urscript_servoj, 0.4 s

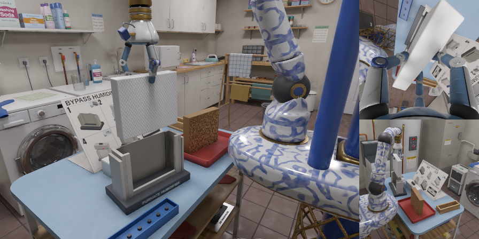R joints -35 19 13 79 -4 83 60, 395 325 1195, -1 -1 -100, 98 -22 -1, 51, tips 0 -32 147, 29 18 147, -29 18 147. Torso joints 585. Base. Camera -58 785 1294, 55 -76 -34, -81 -58 -1
servoj([-0.6091, 0.3342, 0.2188, 1.3725, -0.0705, 1.4532, 1.0481])
rq_move(164)
set_thumb([0.000, -0.032, 0.147])
set_index([0.029, 0.018, 0.147])
set_middle([-0.029, 0.018, 0.147])
set_torso([0.585])
set_base([0.000, 0.000, 0.0000])

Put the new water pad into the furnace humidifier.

servoj([-0.6170, 0.3527, 0.2202, 1.4231, -0.0787, 1.3808, 1.0533])
rq_move(190)
set_thumb([0.000, -0.014, 0.140])
set_index([0.020, 0.006, 0.143])
set_middle([-0.021, 0.006, 0.143])
